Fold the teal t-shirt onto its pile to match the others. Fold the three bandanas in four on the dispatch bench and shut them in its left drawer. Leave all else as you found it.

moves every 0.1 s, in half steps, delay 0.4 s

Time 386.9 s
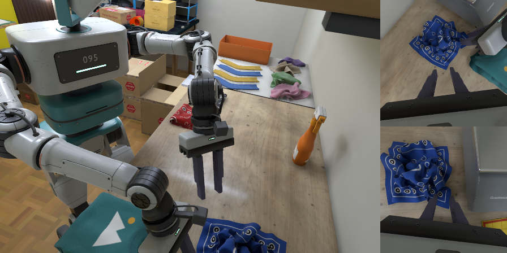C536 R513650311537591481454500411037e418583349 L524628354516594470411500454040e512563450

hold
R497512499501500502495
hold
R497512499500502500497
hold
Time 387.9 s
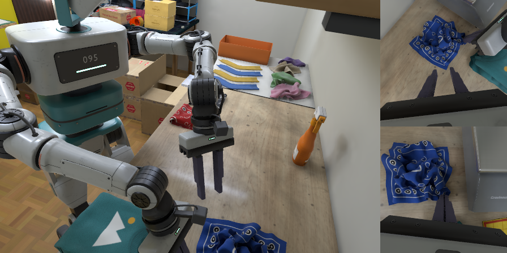C536 R513650311537591481454500411002e417583349 L524628354516594470411500454040e512563450

hold
R499494498
R497484499498500501500
R502462499497502497500
R502442499499502496500
R501432497499502496500
R504432499496500495500
R504430501495500493500
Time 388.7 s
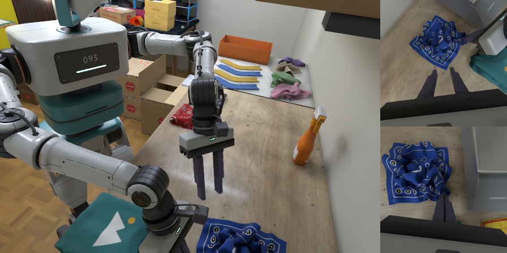C536 R513648311537591480454500411002e417580348 L524628354516594470411500454040e512563450

R504430499497500492500
R504430499497500492500
R506430500495500491500
R506432498495500491500
R504436499497500492500
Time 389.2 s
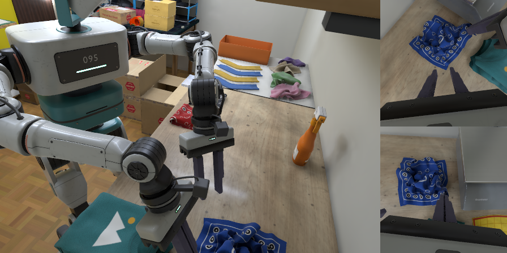C536 R514631311541588478453499412002e414573346 L524628354516594470411500454040e512563450

R504450499498500494500
R503466501497500497500
R502482499
hold
hold
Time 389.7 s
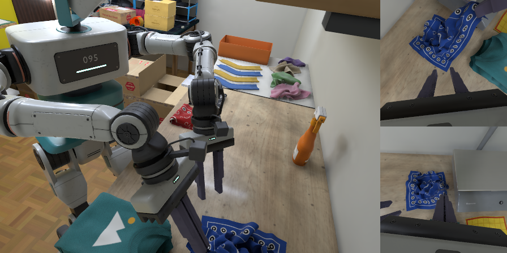C536 R515612311548584475453500412002e411566345 L524628354516594470411500454040e512563450

hold
hold
hold
hold
hold
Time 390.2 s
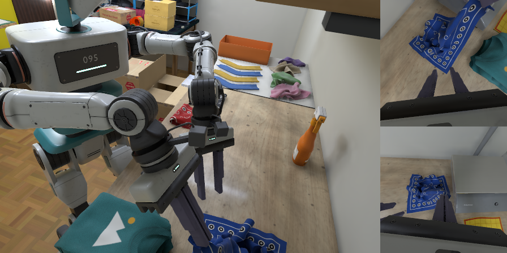C536 R516607311549583473453499412002e410564345 L524628354516594470411500454040e512563450

hold
hold
hold
hold
L501510496500498500500
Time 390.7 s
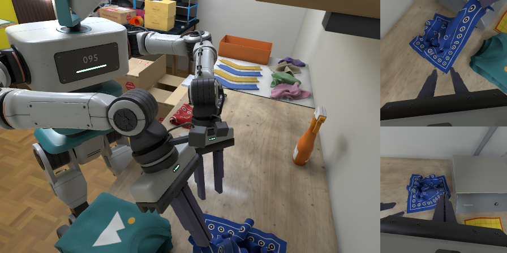C536 R516608311549583473453499412002e410564345 L524628354516594470411500454040e512563450

L501524491501496502500
L504536486503494501500
L505544483503492501500
L504548486503492501500
L504548488503494501500
L502546489500496500500
L503546490
L502540493
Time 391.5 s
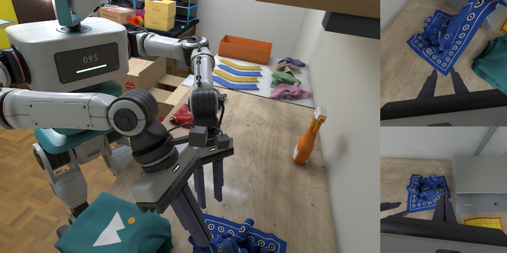C536 R516608311549583473453499412002e410564345 L524635351516595472413500450040e510567445

L501530497500500500500
L501516497
hold
hold
hold
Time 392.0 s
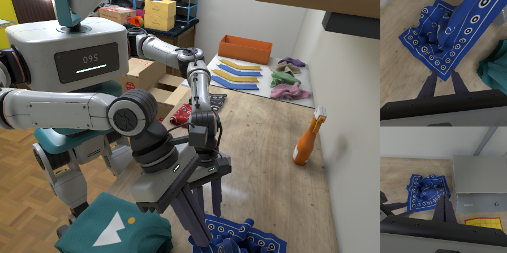C536 R516608311549583473453499412002e410564345 L525647349517595473415500447040e507575441

L500500500
L501504502
hold
L500504500
hold
L500504500
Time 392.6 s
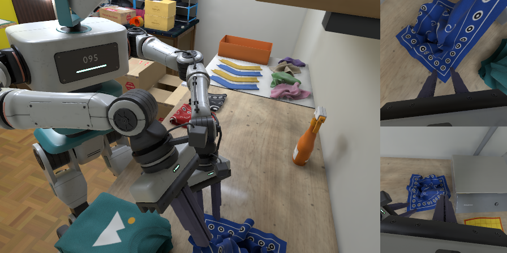C536 R516608311549583473453499412002e410564345 L525649348517595473415500447040e506576441

L500504500
L498506501
hold
hold
L500506500500500500491
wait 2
L500508500501500502491
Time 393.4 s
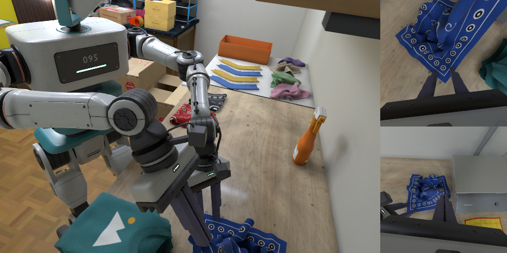C536 R516607311549583473453499412002e410564345 L525650348517595473415500447040e507577441

hold
L498508501502500499491
hold
L498506501501500502494
hold
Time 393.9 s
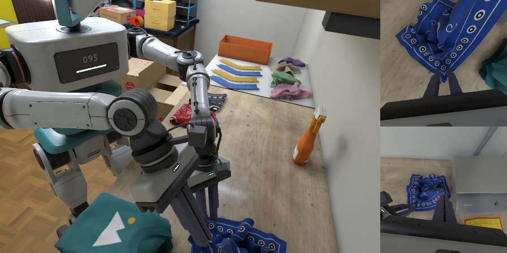C536 R516607311549583473453499412002e410564345 L526650348517595473415500447023e507577441

L501508502500500500497
hold
L501508502502500499497
hold
L501510502501500502500
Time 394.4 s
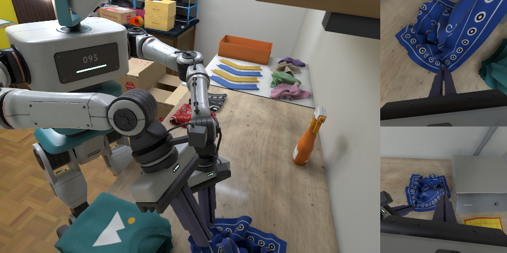C536 R516607311549583473453499412002e410564345 L525650348517595473415500447002e506577441

hold
hold
hold
hold
R503498508 L501502508
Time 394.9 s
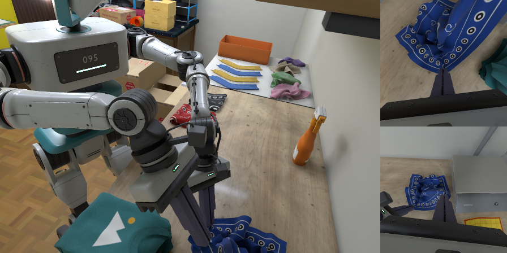C536 R516607311549583473453499412002e410564345 L525650348517595473415500447002e507577441

R503494516501500497500 L503492514500500500500
R504490522 L505478521499500498500
R504486528 L507464525497502499500
R505486539499500498500 L507454532497502499500
R508488546 L509450537497502497500
R509488550499500498500 L510442541495502498500
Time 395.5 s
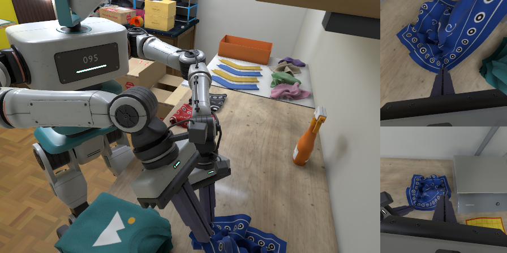C536 R516607313550583474453500412002e410563345 L526649350517595473415500447002e508576443

R510486558 L510436547495502498500e530456562
R512486566 L512436559495500498500
R514484569499498498500 L516440569495500498500
R514486571 L520446576495502498500
R513486572499500498500 L520450580497502497500
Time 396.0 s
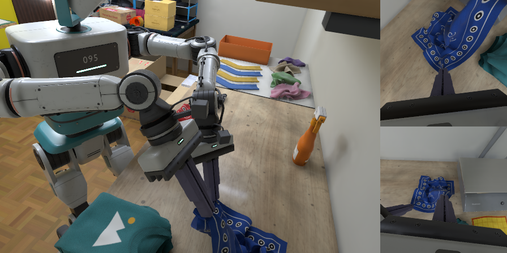C536 R518603325551582473453500412002e409561345 L528635360519593468414500449002e517568455

R513486572499500498500 L520452580497502497500
R513484567499500498500 L520454580495500498500e512484589
R508482565499500498500 L520454580495500498500e507486591
R498478562 L520454582495500498500e502492590
R485472554503498503500 L520454580497502497500e497498588
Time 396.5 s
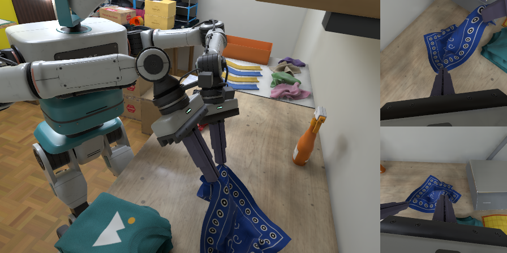C536 R521599344552581473453500412002e413557349 L532620380522590463414500450002e525559477

R470466547505498509500 L520454580497502497500
R460464542506496511500 L519454578495500498500
R454460539507496513500 L515452578
R451460536507498513500 L495450572502500499500
R451460534507498513500 L476446564506500500500
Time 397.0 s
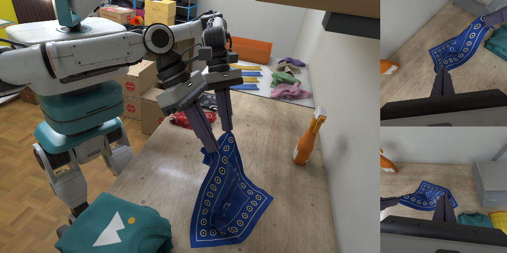C536 R519592361551582474454500411002e415550354 L538606404524587457413500451002e526557507

R451458534507498513500 L458444555511500500500
R449458535508498512500 L448442550513500502500e488470513
R449460535507496513500 L441442550513500502500e487464505
R447462531507496513500 L439442551513500502500e487466500
R443466526507498513500 L439442549514500504500e487464494
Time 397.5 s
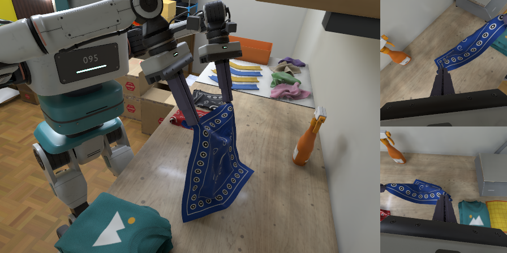C536 R508582371544588479456501410002e413544355 L537593422525587458413501450002e523558521

R437468520505498513500 L436442546514498504500e487462492
R434470517504496511500 L428448538512498509500e486462490
R433472515504496511500e471478497 L420456530509500514500
R435474514505498513500e465468502 L417460523507500514500
R439476513504498511500e463468504 L420466520507500514500
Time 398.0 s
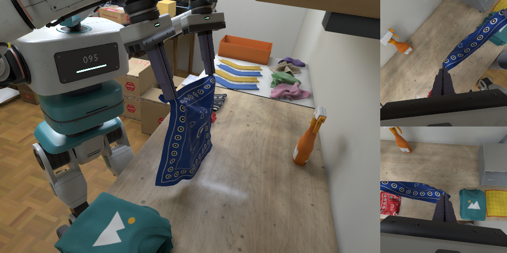C536 R493571379534593486458501409002e409538356 L521577435524592468413505451002e519550523

R446478510503498509500e466472506 L428470517505500513500
R452482508503498509500e471474508 L435472514504500511500
R461484509503498508500e477480506 L447478512504500511500
R467486507502498506500e479482507 L456482509503500509500
R474490505502498506500e482482509 L467486507503500508500
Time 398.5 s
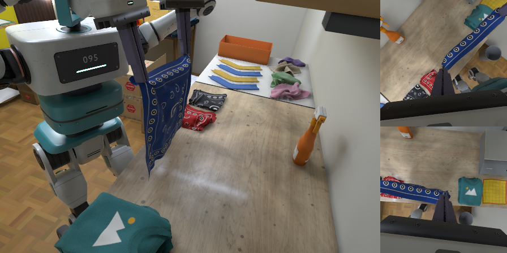C536 R475564383525596490461500408002e400531356 L500566443514596474413499451002e515540520

R482492504e486486507 L474490505
R491496503501500502500 L486494503
hold
R500500500
hold
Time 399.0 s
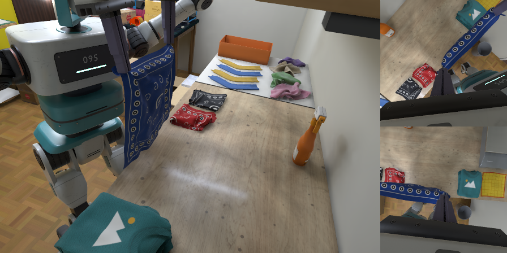C536 R466560385519598492463500407002e392525358 L487560446506597477413494450002e512534518

hold
hold
hold
R499500498
L499500498 B500500502
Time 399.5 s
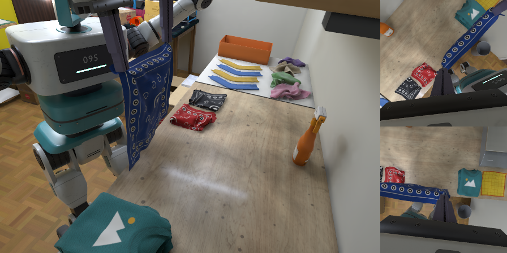C536 R465560385519598492462500407002e392525358 L486560446506597477413494450002e512534517

R497500497 L499500496500502500500 B500500504
R497500497500502500500 L501500496 B500500506
R497500497 L501500496 B500500508
R494500496500502500500 L500500494500502500500 B500500509
R492500494500504500500 L499500490500504500500 B500500511
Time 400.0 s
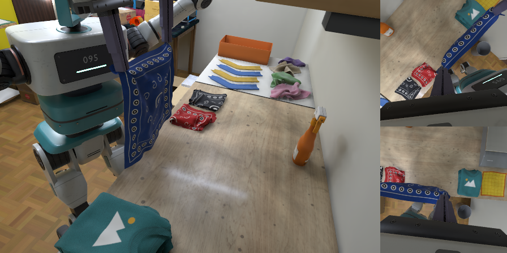C536 R465560385519598492463500407002e392525358 L486560446506597477414494450002e512534518

R490500491500504500500 L498500488498504501500 B500500513
R488500489500504500500 L498500488498504501500 B500500514
R488500489500504500500 L497500486500506500500 B500500515
R485500488500506500500 L496500482500506500500 B500500517
R483500487500506500500 L495500480500506500500 B500500519
